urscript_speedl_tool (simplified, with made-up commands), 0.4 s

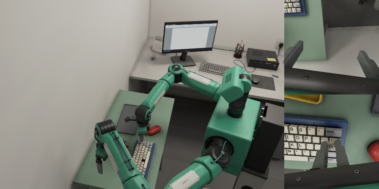R 47 1247 1240, 1 100 0, -4 0 100, 16. L -118 1044 881, 0 100 0, -43 0 -90, 110. Base. Camera 1317, 2 59 81, 100 -4 0

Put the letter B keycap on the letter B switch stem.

right: speedl(in_tool([-0.012, -0.261, 0.011, 0.00, 0.00, 0.49]), a=5)
right: rq_move(255)
left: speedl(in_tool([0.000, 0.000, 0.000, 0.00, 0.00, 0.00]), a=5)
left: rq_move(0)
set_base([0.000, 0.000, 0.000])
